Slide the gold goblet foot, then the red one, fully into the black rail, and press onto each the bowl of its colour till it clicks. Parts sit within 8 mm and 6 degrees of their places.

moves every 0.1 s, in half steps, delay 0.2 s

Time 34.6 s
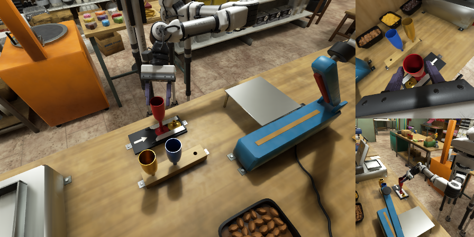C551 R479603348495569427400501508058e562564431

R501424510500486500503
R493444464500480500500e462452469
R484474423500476500505
R483498399500472500500
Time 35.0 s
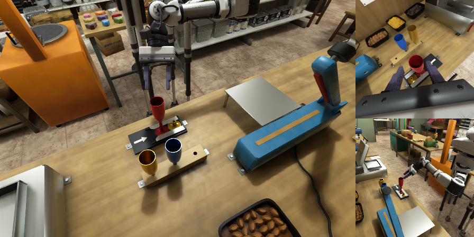C551 R479589353499568427400501502058e562557434

R482506397500472500500
R482512397498474500500
R480516397498474500504
R481526399498472500500
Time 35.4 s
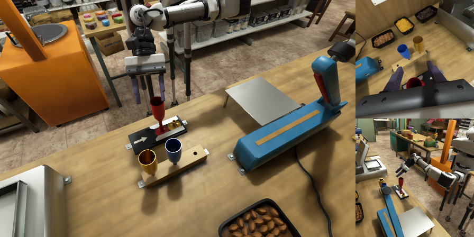C551 R476588334512569428401500484063e549553421

R483534405498470500500
R486544421498474500500
R490548441498480500500
R496544466500488500500
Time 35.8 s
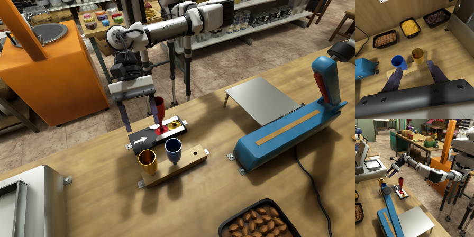C551 R472594314525568432406500465067e533555408

R499534486500494498500
R500518498
R500508500498500500500
hold
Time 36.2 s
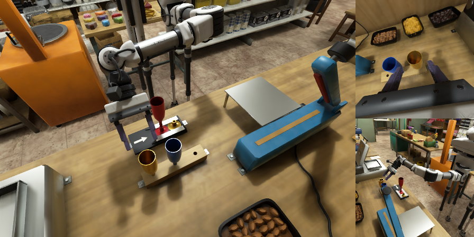C551 R471601308531568434409500457067e524560403

hold
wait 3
R502504494
R503512488500498500497
R507522479502498500500
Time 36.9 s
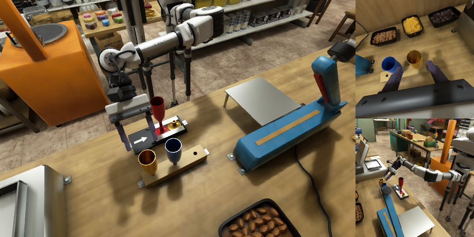C551 R471602308531568433409500458067e524561403

R510530471
R514532469
R512530471500500500497
R511522479
